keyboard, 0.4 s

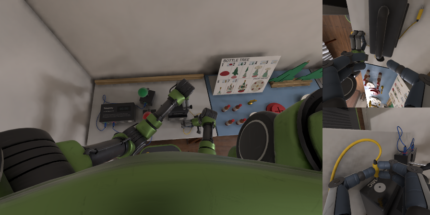R 158 945 226, -77 63 -11, -63 -78 -2, 4, tips 0 -10 127, 12 11 130, -12 11 130. L 157 782 337, 21 95 -21, -2 22 97, 42, tips 0 30 129, 12 -29 130, -12 -29 131. Base. Camera 984, 0 93 37, 100 0 0

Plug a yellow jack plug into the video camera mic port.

R> a1 w6 x4 L> f27 s1 j1 x1
